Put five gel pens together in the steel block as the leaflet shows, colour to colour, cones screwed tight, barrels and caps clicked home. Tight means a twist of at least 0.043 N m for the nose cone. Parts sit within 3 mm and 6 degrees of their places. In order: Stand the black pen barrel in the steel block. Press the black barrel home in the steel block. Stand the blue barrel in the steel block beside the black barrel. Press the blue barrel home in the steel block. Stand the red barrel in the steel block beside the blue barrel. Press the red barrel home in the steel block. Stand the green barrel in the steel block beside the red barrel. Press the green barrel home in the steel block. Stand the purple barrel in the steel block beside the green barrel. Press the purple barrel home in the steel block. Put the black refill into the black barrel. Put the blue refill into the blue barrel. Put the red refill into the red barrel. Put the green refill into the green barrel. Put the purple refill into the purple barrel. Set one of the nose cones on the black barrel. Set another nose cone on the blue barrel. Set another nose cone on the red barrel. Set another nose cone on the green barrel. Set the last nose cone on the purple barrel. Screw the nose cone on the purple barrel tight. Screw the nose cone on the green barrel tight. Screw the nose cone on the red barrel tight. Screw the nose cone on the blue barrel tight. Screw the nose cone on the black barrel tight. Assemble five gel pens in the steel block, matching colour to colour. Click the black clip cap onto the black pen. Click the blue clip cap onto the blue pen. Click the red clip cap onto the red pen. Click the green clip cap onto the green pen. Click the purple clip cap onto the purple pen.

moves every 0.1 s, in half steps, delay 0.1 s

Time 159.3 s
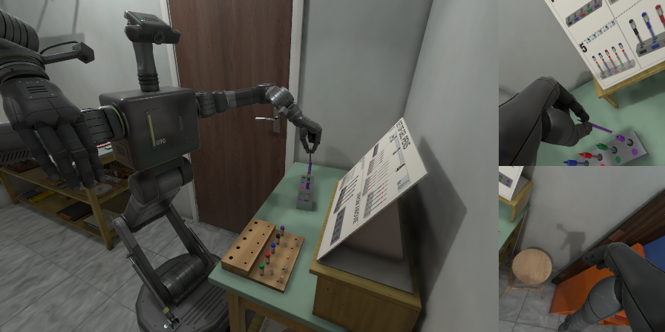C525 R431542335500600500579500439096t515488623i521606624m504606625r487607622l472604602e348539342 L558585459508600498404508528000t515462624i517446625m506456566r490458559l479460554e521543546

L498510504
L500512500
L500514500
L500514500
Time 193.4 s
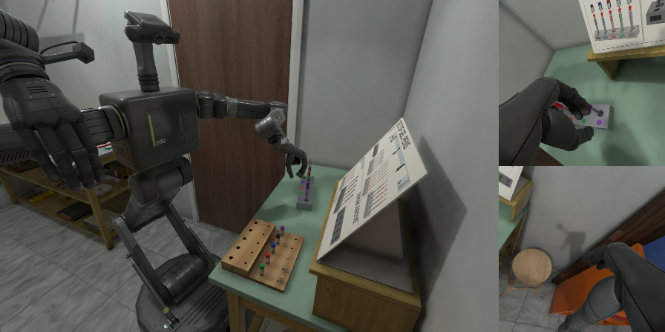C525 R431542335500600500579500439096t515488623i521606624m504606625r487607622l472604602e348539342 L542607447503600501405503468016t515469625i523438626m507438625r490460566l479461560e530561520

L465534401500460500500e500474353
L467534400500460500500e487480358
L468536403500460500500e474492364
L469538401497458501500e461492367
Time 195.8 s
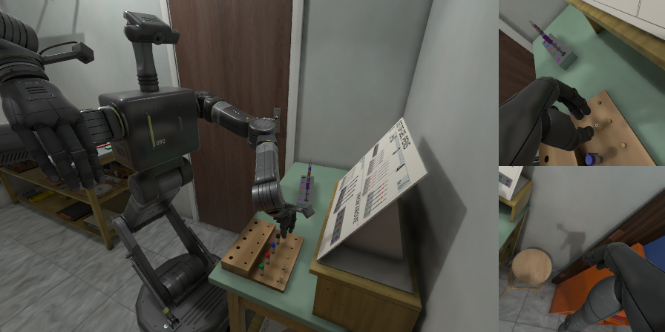C525 R431542335500600500579500439096t515488623i521606624m504606625r487607622l472604602e349539342 L527632398502600503450503414016t515469625i523438626m507438625r490460566l479461560e510565450

hold
hold
L499508502
L501528503
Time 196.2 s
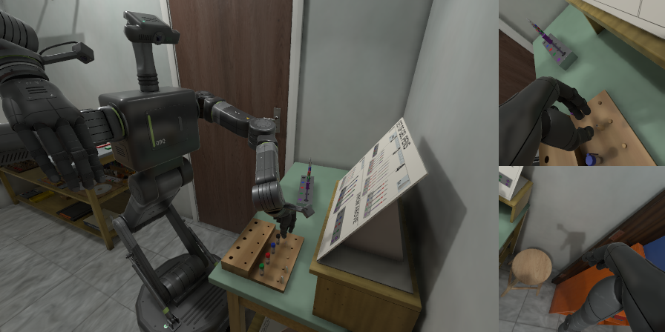C525 R431542335500600500579500439096t515488623i521606624m504606625r487607622l472604602e349539342 L528632398502600503450503414016t515469625i523438626m507438625r490460566l479461560e510565451

L499544502
L499550502
L499544502
L500534504
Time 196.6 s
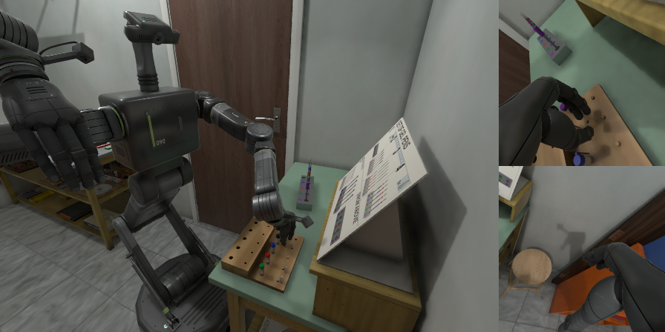C525 R431542335500600500579500439096t515488623i521606624m504606625r487607622l472604602e349539342 L528640398501600503450503414016t515469625i523438626m507438625r490460566l479461560e508570449

L498520504
hold
hold
Lt501500500
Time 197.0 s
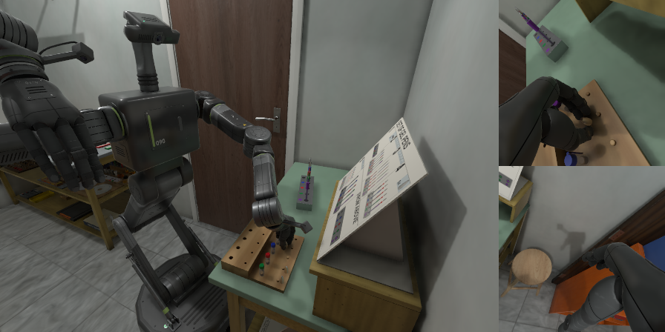C525 R431542335500600500579500439096t515488623i521606624m504606625r487607622l472604602e349539342 L527644398502600502450503414015t515468625i523438626m507438625r490460566l479461560e506572449

hold
Lt501496500i500504500m500504500
Lt500495500i500506500m500505500
Lt500494500i500506500m500506500
Lt500493500i500506500m500506500
Lt500494500i500506500m500506500
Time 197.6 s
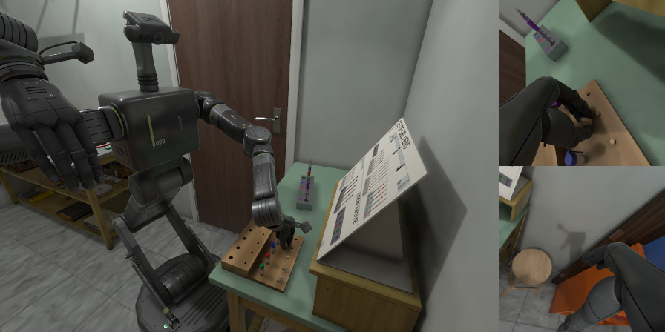C525 R430542335500600500579500439096t515488623i521606624m504606625r487607622l472604602e349539342 L527644398502600502450503414007t515465625i523443626m507442626r490460566l479461560e506572449

Lt500497499i500502499m500504499
Lt501493497i499503498m499502498r500500499l500500499
Lr500500497l500500498
Lm500500499l501500497
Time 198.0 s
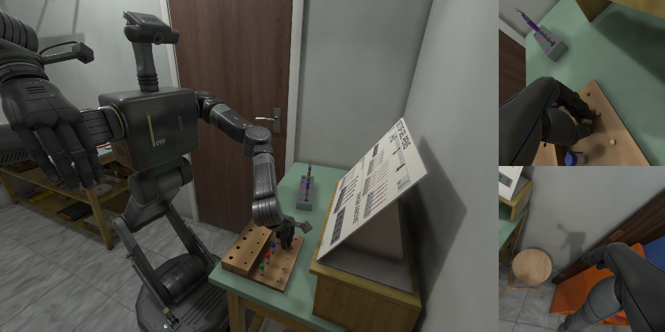C525 R431542335500600500579500439096t515488623i521606624m504606625r487607622l472604602e349539342 L527644398502600502450503414004t515465625i524445626m507446625r490460566l479461560e506572449

Lr500500497
L501498503
L501484503r500499498l500499499
L502466505
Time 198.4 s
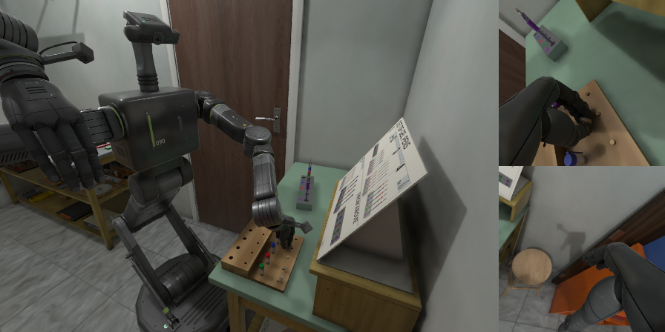C525 R431542335500600500579500439096t515488623i521606624m504606625r487607622l472604602e349539342 L527644398502600502450503414003t515463624i524444626m507445625r490460562l479461557e506572449

L505442513
L509428525
L520420547e556454549
L529422566e563436562
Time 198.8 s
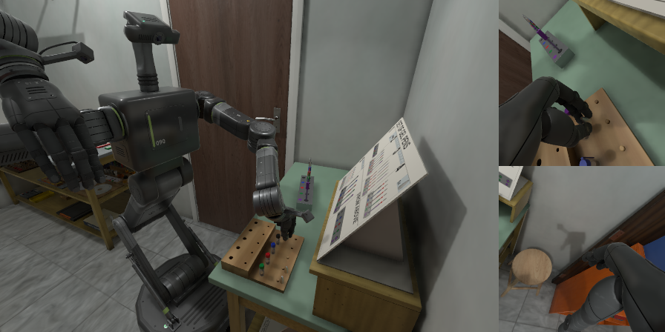C525 R431542335500600501579500439096t515488623i521606624m504606625r487607622l472604602e349539342 L528634400502600502450503414003t515463624i524444626m507445625r490459561l479460556e511568453

L537428580e563418573
L539436589e555408572
L539446594e545406575
L541452596e535402579
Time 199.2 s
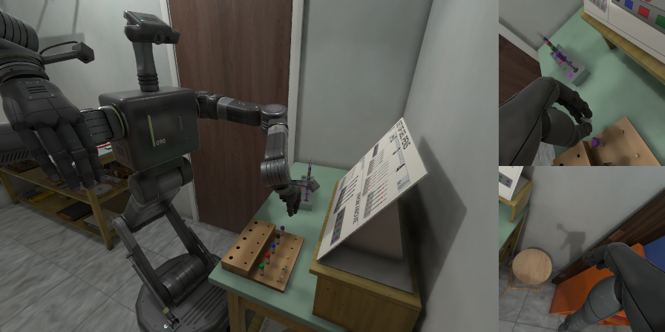C525 R431542335500600500579500439096t515488623i521606624m504606625r487607622l472604602e348539342 L535621415502600502450503414003t515463624i524444626m507445625r490459561l479460556e523553466

L542456597e525410577
L543458600e521430586
L543464602e520458594
L545468602e515472597
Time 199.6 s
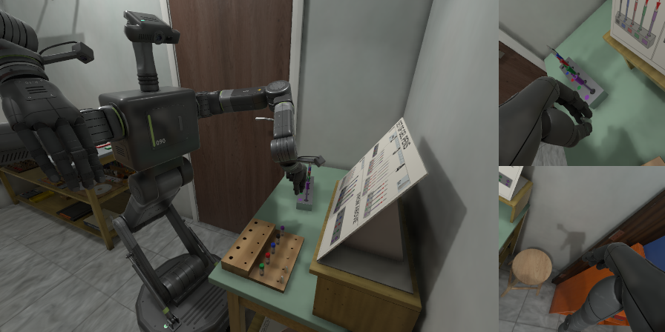C525 R431542335500600501579500439096t515488623i521606624m504606625r487607622l472604602e348539342 L543612434502600502450503414003t515463624i524444626m507445625r490459561l479460556e529536483

L545470601
L545470601
L545476602
L545478602
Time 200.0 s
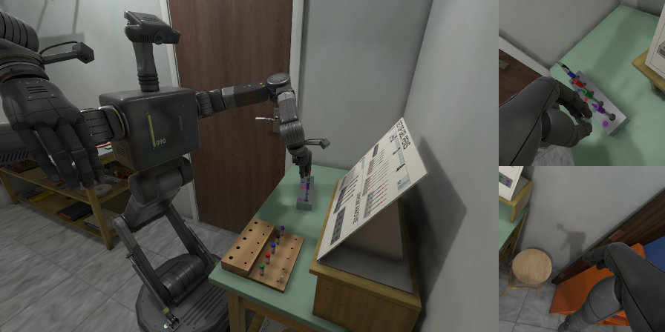C525 R431542335500600500579500439096t515488623i521606624m504606625r487607622l472604602e348539342 L553605456502600502450503414003t515463624i524444626m507445625r490459561l479460556e531531508

L545482602
L543486600
L540498592
L533510574
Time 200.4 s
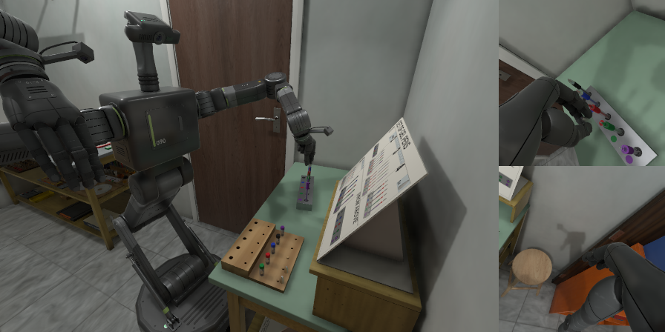C525 R431542335500600500579500439096t515488623i521606624m504606625r487607622l472604602e348539342 L562602476501600502450502414003t515463624i524444626m507445625r490459561l479460556e528532527

L519522542
L507526516
L500520500
hold
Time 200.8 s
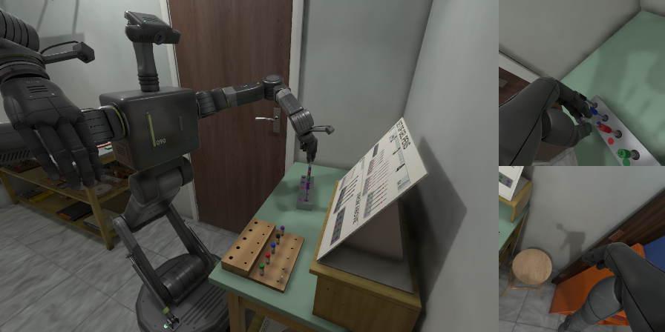C525 R431542335500600500579500439096t515488623i521606624m504606625r487607622l472604602e348539342 L565606484501600502450503414003t515463624i524444626m507445625r490459561l479460556e527534531

hold
hold
hold
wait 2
Li499505499l500500499
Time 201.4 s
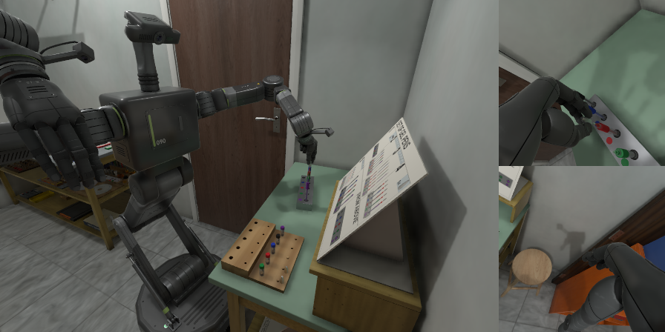C525 R431542335500600500579500439096t515488623i521606624m504606625r487607622l472604602e348539342 L565607484502600503450503414003t515463624i524444626m507445625r490459561l479460556e528535531

L501498498
hold
hold
L500500500
L500506500t502493498i499506497m499503499r499500499
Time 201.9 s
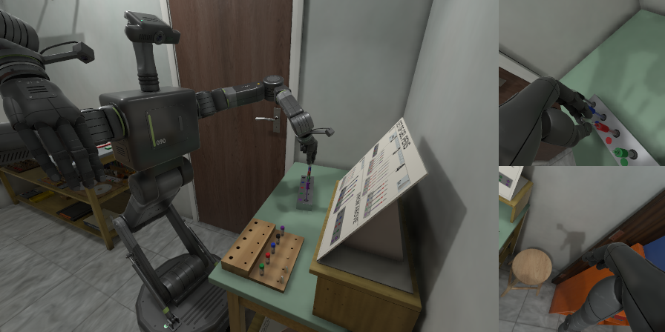C525 R431542335500600500579500439096t515488623i521606624m504606625r487607622l472604602e348539342 L565607483502600503450503414003t514463624i524445626m507445625r490459561l479460555e528535530

L503514499t502492498r499499498l500499498
L502520501
L500524500r500499498
L500524500
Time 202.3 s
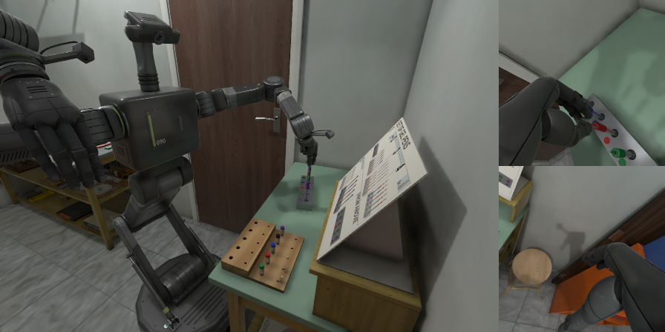C525 R431542335500600500579500439096t515488623i521606624m504606625r487607622l472604602e348539342 L565609483501600503450503414002t514462624i524445625m506446625r490458559l478459554e528536530

L500522500l500500499e502504494
L499518502e502502494
L500514500500508500500
L499510502500546500500
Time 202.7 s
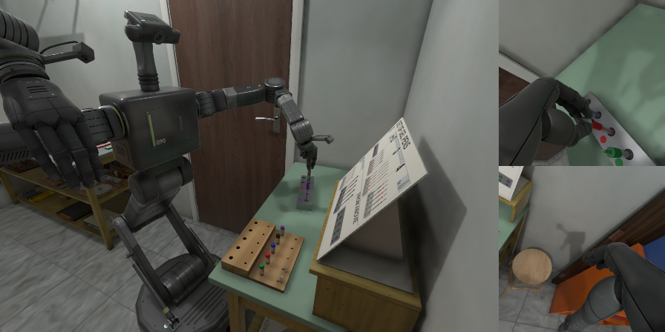C525 R431542335500600500579500439096t515488623i521606624m504606625r487607622l472604602e348539342 L565614483502600503450503414002t514462624i524445625m506446625r490458558l478459553e529537528

Re500500500 L497506501500588500500e472526584
L497502503500614500500
L498502506500620500500t500492498i499504499r500500499
L498502504498622499500
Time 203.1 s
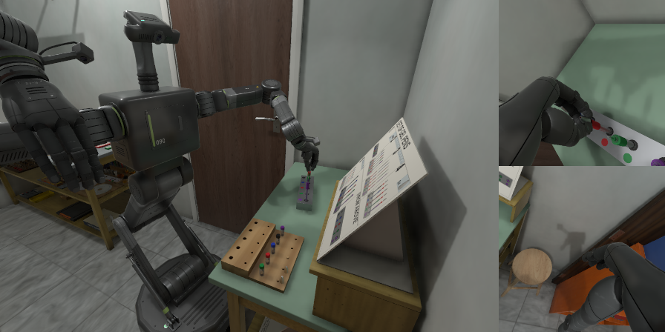C525 R430542335500600501579500439096t515488623i521606624m504606625r487607622l472604602e348539342 L565615483502600502415503447001t516462624i524445625m506447624r490458558l478459552e524541541

L499498502498620499500
L499498502498606499500
L499498502498594499500
L502498501498580499500
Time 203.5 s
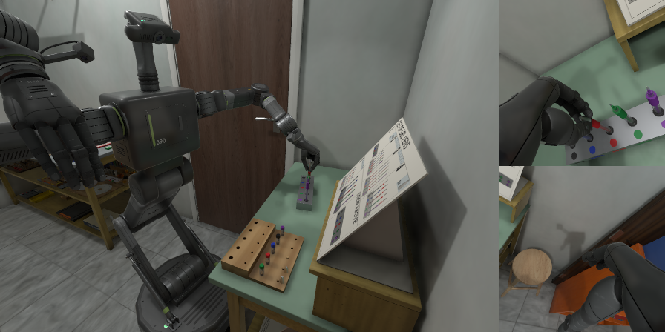C525 R430542336500600500579500439096t515488623i521606624m504606625r487607622l472604602e348539342 L565616483502600500403502523000t516461624i525444626m506446625r490458557l478459552e511546560

L502498501499550497500
hold
hold
hold
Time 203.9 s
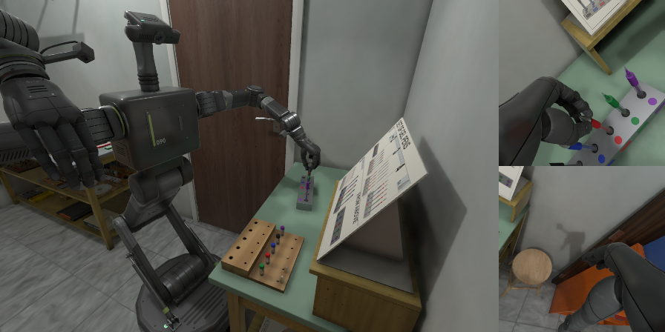C525 R431542335500600500579500439096t515488623i521606624m504606625r487607622l472604602e348539342 L565616484503600499418503557001t516461624i525444626m506446625r490458557l478459552e506548565

hold
Lt500497499i499502499m501499500r500500502l501500502
Lt500504499i500497499m501495500r500501504l501501504
Lt499507500i499494500m501492501r500502507l501501506
Lt499507500r500501506l500501505
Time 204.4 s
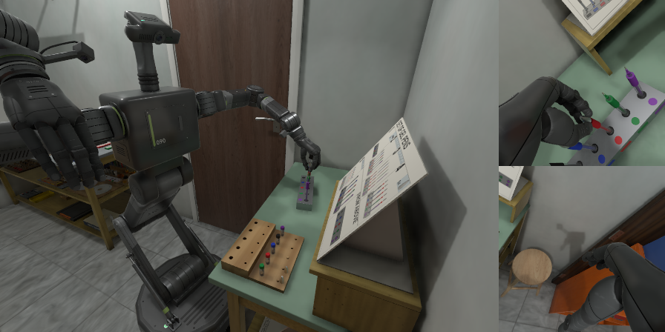C525 R431542335500600500579500439096t515488623i521606624m504606625r487607622l472604602e348539342 L565616484503600498418503557008t515464624i525441625m506442625r490459562l479460556e506548565

Li499496500m500495500r500501505
Lt500502500i500499500m500499500r500500502
hold
L501496498
L501486498
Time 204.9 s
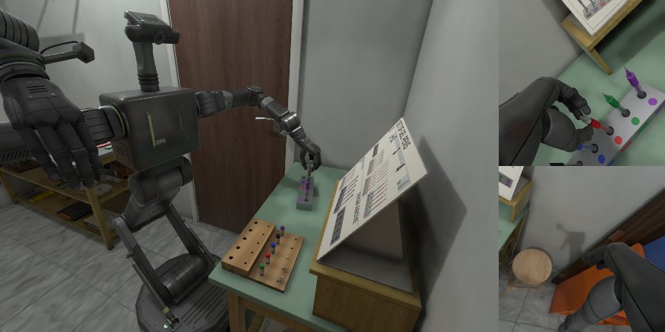C525 R431542335500600500579500439096t515488623i521606624m504606625r487607622l472604602e348539342 L565616484503600498418503557016t515468624i524438626m507438626r490460566l478461559e506548565

L501474498
L500460500
L498450499
L496436490500494500500
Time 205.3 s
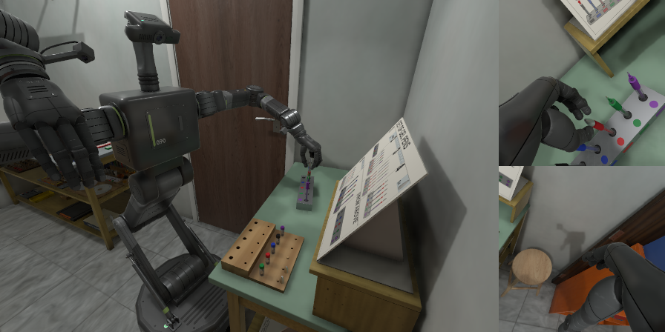C525 R431542335500600500579500439096t515488623i521606624m504606625r487607622l472604602e348539342 L565611484503600498418503557015t515468624i524438626m507438626r490460566l478461559e506548565

L489430474500490500500
L480432444499484502500
L471446417499482502500e548464446
L464468399500482500500e561454425
